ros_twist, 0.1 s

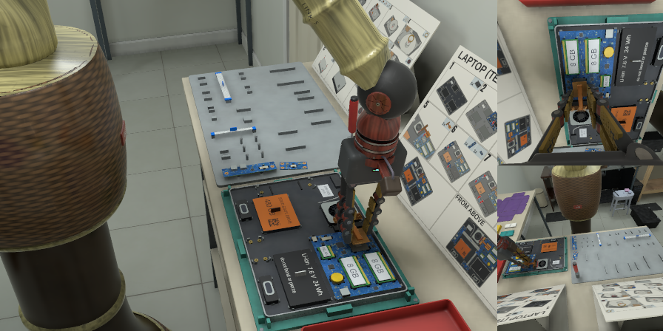R 618 -290 906, -6 12 -99, -99 -9 4, 29. Camera 384 -1005 1539, 6 82 -56, 99 -10 -5

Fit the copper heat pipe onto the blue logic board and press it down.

twist: {linear: {x: 0.000, y: 0.000, z: 0.000}, angular: {x: 0.00, y: 0.00, z: 0.00}}
gripper: {position: 0.025}
